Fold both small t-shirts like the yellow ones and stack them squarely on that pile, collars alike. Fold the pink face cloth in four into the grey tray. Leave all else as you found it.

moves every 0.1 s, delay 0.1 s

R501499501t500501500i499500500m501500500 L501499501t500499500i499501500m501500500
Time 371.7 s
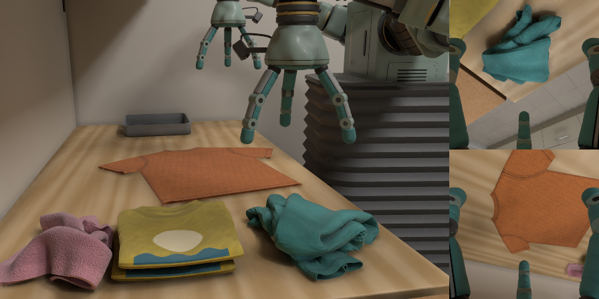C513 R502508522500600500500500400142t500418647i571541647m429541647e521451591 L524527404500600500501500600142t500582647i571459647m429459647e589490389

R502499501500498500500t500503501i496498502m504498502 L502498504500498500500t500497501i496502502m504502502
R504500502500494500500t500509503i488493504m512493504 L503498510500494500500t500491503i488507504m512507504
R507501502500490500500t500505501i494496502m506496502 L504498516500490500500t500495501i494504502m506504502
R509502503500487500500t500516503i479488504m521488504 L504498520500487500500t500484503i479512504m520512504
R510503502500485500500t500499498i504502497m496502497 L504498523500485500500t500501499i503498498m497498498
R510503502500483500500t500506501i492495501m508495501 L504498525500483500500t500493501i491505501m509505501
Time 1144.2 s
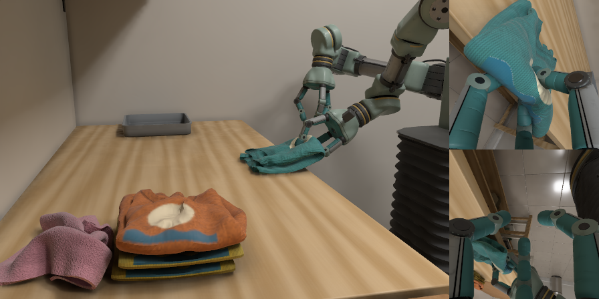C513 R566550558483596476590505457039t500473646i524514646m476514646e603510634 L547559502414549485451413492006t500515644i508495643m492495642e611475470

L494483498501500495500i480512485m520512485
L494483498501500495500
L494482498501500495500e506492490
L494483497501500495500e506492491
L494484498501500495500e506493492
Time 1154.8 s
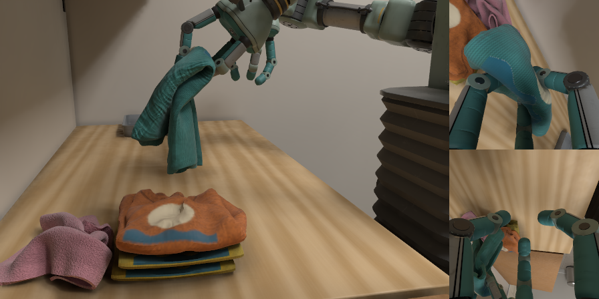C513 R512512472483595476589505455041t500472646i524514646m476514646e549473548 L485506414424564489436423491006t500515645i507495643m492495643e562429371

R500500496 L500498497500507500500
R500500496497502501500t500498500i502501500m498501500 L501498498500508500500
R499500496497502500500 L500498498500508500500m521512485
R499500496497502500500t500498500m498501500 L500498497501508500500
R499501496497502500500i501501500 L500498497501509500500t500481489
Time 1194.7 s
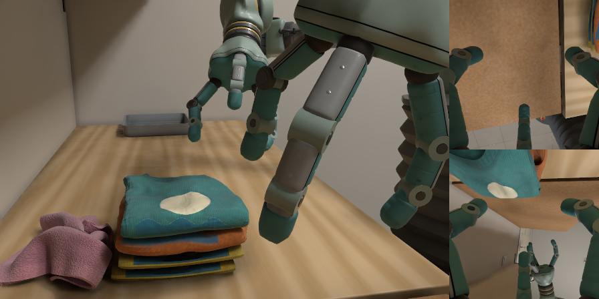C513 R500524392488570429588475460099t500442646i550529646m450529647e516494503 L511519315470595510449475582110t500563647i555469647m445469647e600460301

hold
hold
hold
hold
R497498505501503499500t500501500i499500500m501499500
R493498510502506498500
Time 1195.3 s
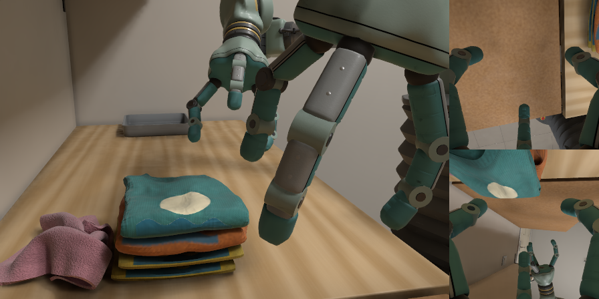C513 R500524392488570429588475460099t500442646i550529646m450529647e516494503 L511519315470595510449475582110t500563647i555469647m445469647e599460301

R489498515502509497500t500506500i492496500m508496500
R488499517502510497500t500503500i497498500m503498500
R487499518503510497500t500506500i492495500m508496500
R486499518503510497500t500513499i483490498m516490498
R485499518503511497500t500499500i498499500m502499500
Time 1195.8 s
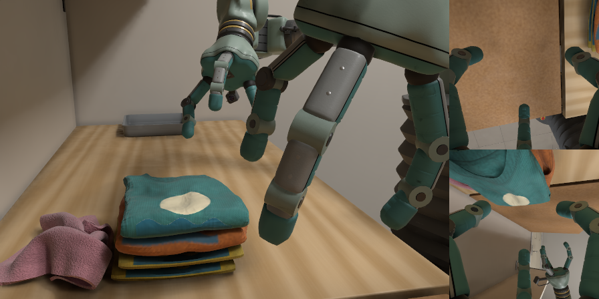C513 R495524399482572433582473449085t500448646i543525646m457525646e517493506 L511519315470595510449475582110t500563647i555469647m445469647e599460301

R484499519503512496500t500500501
R483499519504513496500t500497501
R482498519504514496500t500503500i502501500m499501500
R480498520504515496500
R479498520504516495500t500504500i497498500m503498500
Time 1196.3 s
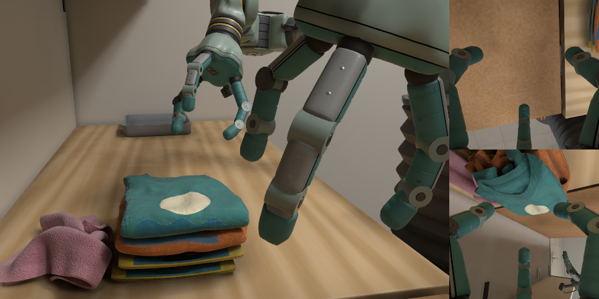C513 R488524407475577441569472434081t500451647i542524646m458524646e519490509 L511519315470595510449475582110t500563647i555469647m445469647e599460301

R478499519505516495500t500504500i494497500m505497500
R477500517505517495500t500511499i485491498m515491498
R476499515505518495500t500501500i499499500m501499500
R475499513505518494500t500510498i490494498m511494498
R475499511505519494500t500501500i502501501m498501501
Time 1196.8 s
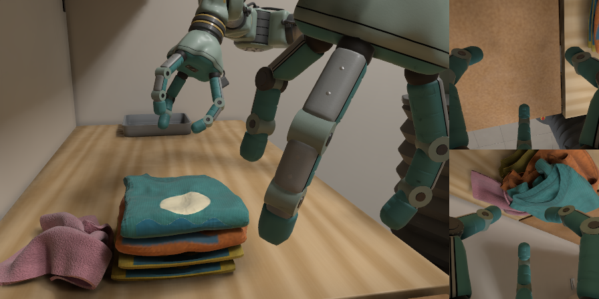C513 R477525415468582453548472417063t500459646i533519646m467519646e519488509 L511519315470595510449475582110t500563647i555469647m445469647e599460301

R475500507505518494500t500503501i498499501m501499501
R475500504505519494500t500501500i498499500m502499500
R474501501504518493500t500508498i489494497m511494497
R475504499503518492500t500503500i497499500m503498500
R475508498502517492500t500509498i490494497m511494497
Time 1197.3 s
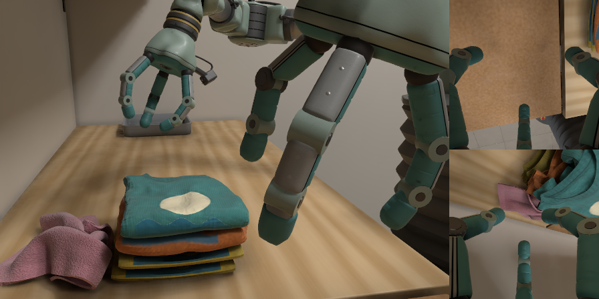C513 R466526418466588468522474406047t500466645i526515645m474515645e515485502 L511519315470595510449475582110t500563647i555469647m445469647e599460301

R476512499502516492500t500500502i502501502m497501502
R477514499501515492500t500504499i495497499m505497499
R479516499501515492500t500510497i487492495m513492495
R480518499501514492500t500502500i499499500m502499500
R481518499501513493500t500507499i493496498m508496498
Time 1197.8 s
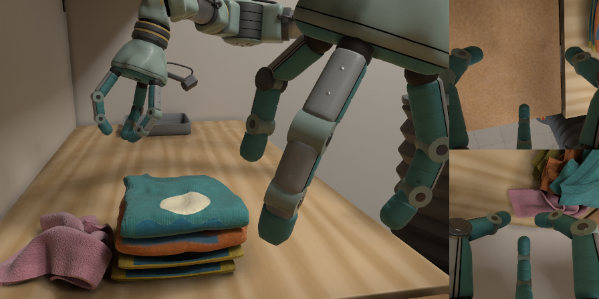C513 R456532418471593477496475403027t500475644i517510643m483510643e511485492 L511519315470595510449475582110t500563647i555469647m445469647e599460301

R481518499501512494500t500497503i507504504m492505504
R483517498501512494500
R484517498501511495500i505503503m495503503
R486517498501510495500t500500501m498501501
R486516499501510495500t500501500m501500500
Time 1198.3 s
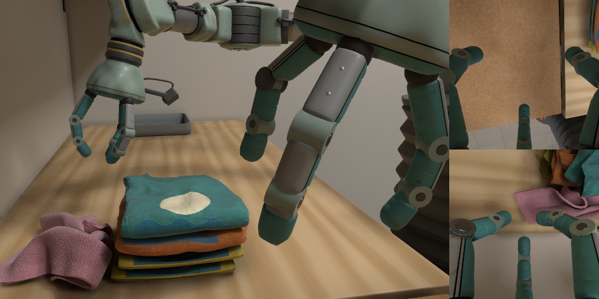C513 R448540418477596482477477405036t500473647i523513646m477513647e509487482 L511519315470595510449475582110t500563647i555469647m445469647e600460301

R487515499501509495500t500505498i495497498m506497498
R488513499501509496500t500501500i499500500m501499500
R493509499
Rm498501501
R500500500500501500500
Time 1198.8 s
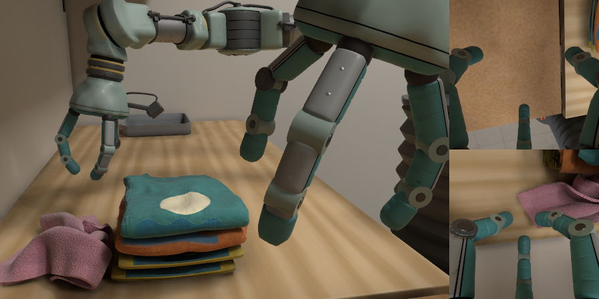C513 R442547418481597486464480409033t500475647i521512646m479512646e507490473 L511519315470595510449475582110t500563647i555469647m445469647e600460301

hold
hold
hold
R501500498501499500500
R501502497502498499500
R501505496503497498500
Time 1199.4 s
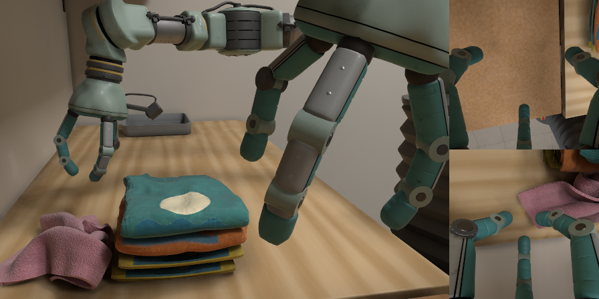C513 R442547418482597486464480409034t500475647i521513646m479512647e507490472 L511519315470595510449475582110t500563647i555469647m445469647e600460301

R500507496503496497500
R500510495503495497500
R500512495503495497500
R501515495504495497500
R500516496504495497500
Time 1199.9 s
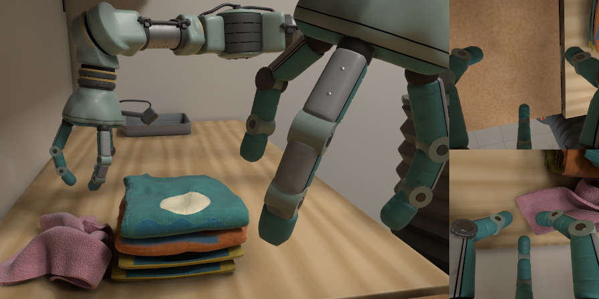C513 R441551416486598489469485406034t500475647i521513646m479512647e507492464 L511519315470595510449475582110t500563647i555469647m445469647e600460301

R501517496504495497500
R501517498
R502516499
R502516500
R502514500
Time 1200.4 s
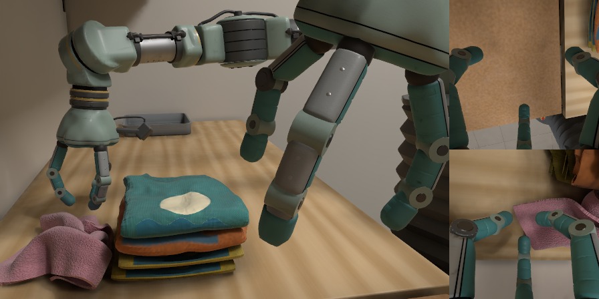C513 R441559414491599493474491404034t500475647i521513646m479512647e508495454 L511519315470595510449475582110t500563647i555469647m445469647e600460301

R502512500
R502507501
R503503501
R503499501
hold
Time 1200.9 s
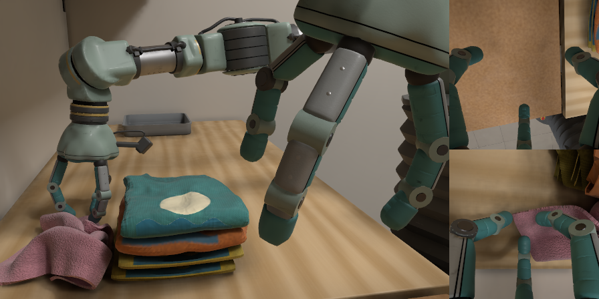C513 R441564414491599493474491404034t500475647i521513646m479512647e508498452 L511519315470595510449475582110t500563647i555469647m445469647e600460301

hold
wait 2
R504497501
R505497501
hold
hold
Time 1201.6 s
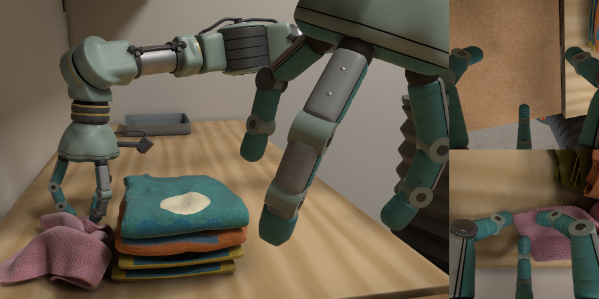C513 R441564414491599493474491404034t500475647i521513646m479512647e508498453 L511519315470595510449475582110t500563647i555469647m445469647e600460301

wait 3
R502499500
R502500500
R503501500
R503502501
hold
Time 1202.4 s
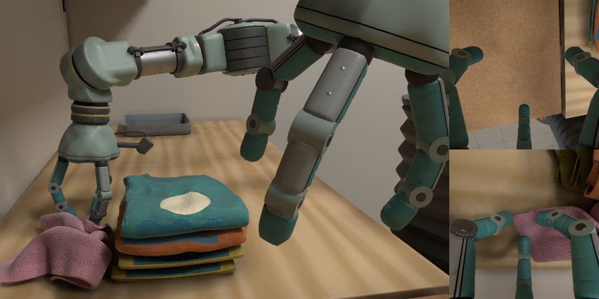C513 R441564414491599493474491404034t500475647i521513646m479512647e508498453 L511519315470595510449475582110t500563647i555469647m445469647e600460301

R502501501t500504499i496498499m504498499
R503501500t500513495i485491493m515491493
R503501500t500521490i475485486m525485485
Rt500519490i477486486m523486485
R503499501t500508497i490494495m511494495
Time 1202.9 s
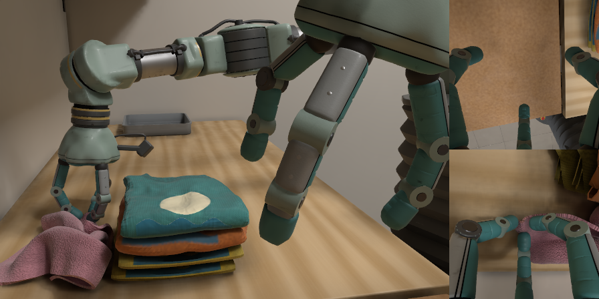C513 R441565414491599493474491404007t500487642i509505641m491505641e509499452 L511519315470595510449475582110t500563647i555469647m445469647e600460301

R503499501t500502500i496499499m505499499
R503500501t500500501i499501501m502501501
R503501501t500499501i500501501m500502501
R503501500t500498502i502502502m499502502
Rt500498502i503503502m497503502
R503501501t500497502i504503503m497503502
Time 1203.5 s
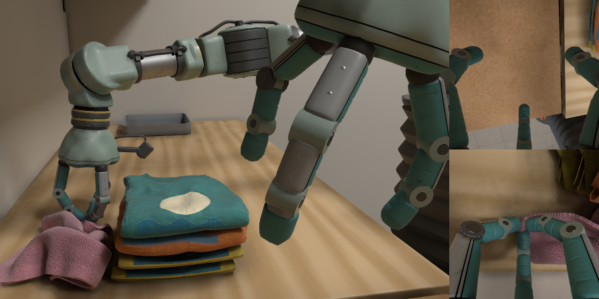C513 R441566414490599493474491404007t500487644i510505643m490505643e509499452 L511519315470595510449475582110t500563647i555469647m445469647e600460301

Rm497502502
R503501501
Rt500496502i504502502m497502502
Rt500498502i502501502m499500501
Rt500505498i493496497m508495496
Rt500512494i485492491m516491490
R503501501t500512494i485491491m516491490
Rt500516491i480489486m521488485
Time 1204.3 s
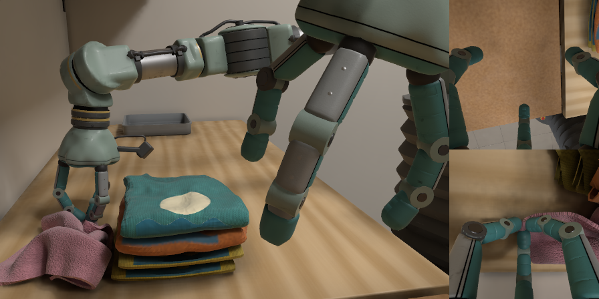C513 R441566414490599493474491404005t500489644i509505643m491505643e509499451 L511519315470595510449475582110t500563647i555469647m445469647e599460301

Rt500519489i477487483m524487482
R503500502t500519488i477487482m524487481
Ri476487482m524487481
hold
R503501502
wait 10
R501495503500500501500
R500492504500499503500
R499488506500499504500
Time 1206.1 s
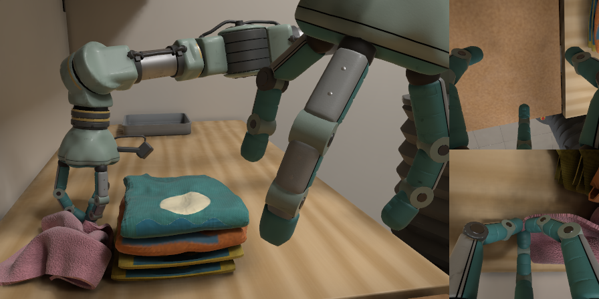C513 R441565414490599493474490404003t500490643i508504643m492504643e509499452 L511519315470595510449475582110t500563647i555469647m445469647e600460301

R499486506499500505500
R499484506499500505500
R499484506499500505500
R498484506499500505500
R497485507499500505500
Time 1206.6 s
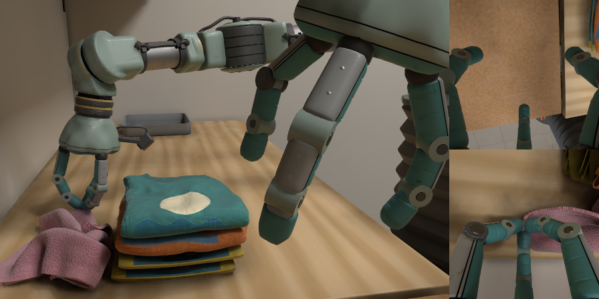C513 R439560416483598492475488404003t500490643i508504643m492504643e508497460 L511519315470595510449475582110t500563647i555469647m445469647e600460301

R497485507499500505500
R497485508499500505500
R497484508499500505500
R496483509500500504500m525486480
R496482510500500504500
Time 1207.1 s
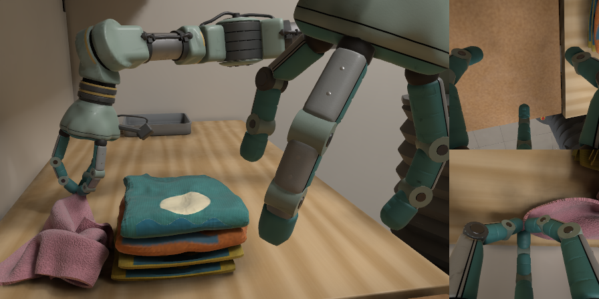C513 R436554420476597491476485404003t500490643i508504643m492504643e507494468 L511519315470595510449475582110t500563647i555469647m445469647e600460301

R495482512500500504500
R495482513500501504500t500519488
R494481514500500504500
R494481516500500504500
R493480517500500505500
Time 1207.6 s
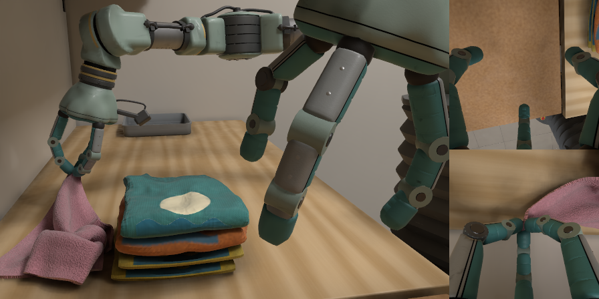C513 R434548425471595491477484404002t500490643i508504643m492504643e507492472 L511519315470595510449475582110t500563647i555469647m445469647e600460301

R493481518500501505500
R493480518500501505500
R494481519500500505500
R494480520501500505500
R495481522501500505500
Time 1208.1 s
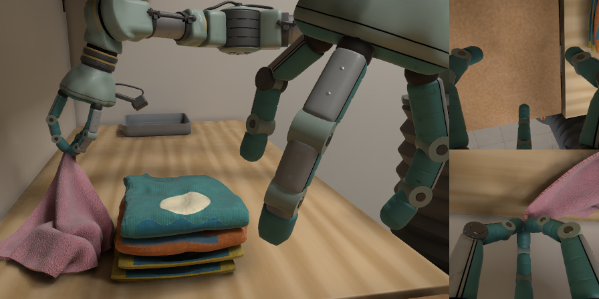C513 R430539433464593492478482404002t500490643i508504643m492504643e508489480 L511519315470595510449475582110t500563647i555469647m445469647e600460301

R495482522500500505500
R497484523500500505500
R497485522500500505500e503494516 Le496502502
R499489515
R501493508500500502500
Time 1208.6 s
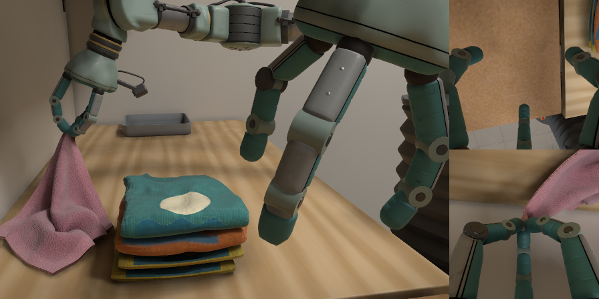C513 R428534442458590492479482404002t500490643i508504643m492504643e510487487 L511519315470595510449475582110t500563647i555469647m445469647e600460301

R502497502
hold
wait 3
R501498499
hold
hold
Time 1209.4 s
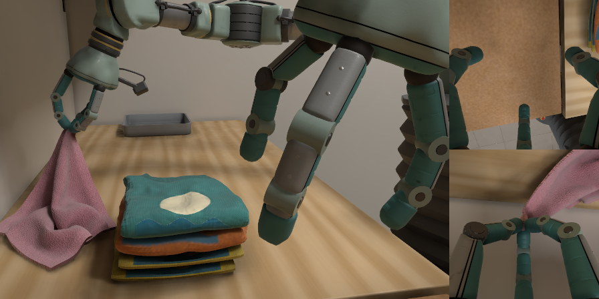C513 R427533443457590492479481404002t500490643i508504643m492504643e510486489 L511519315470595510449475582110t500563647i555469647m445469647e600460301

hold
hold
R501495507500500501500
R501492515500501502500
R501489522501501502500
R501488524
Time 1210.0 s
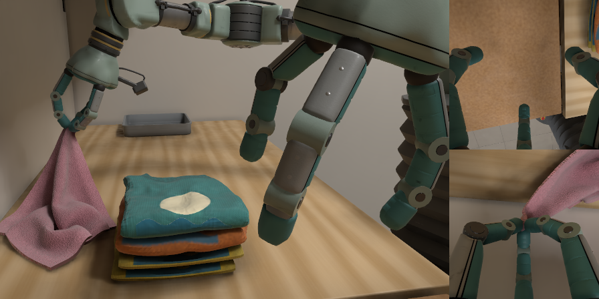C513 R427532444456590492479481404002t500490643i508504643m492504643e511486490 L511519315470595510449475582110t500563647i555469647m445469647e600460301

R501488524
R501489523
R501490524501500500500
R501490524
R501490524
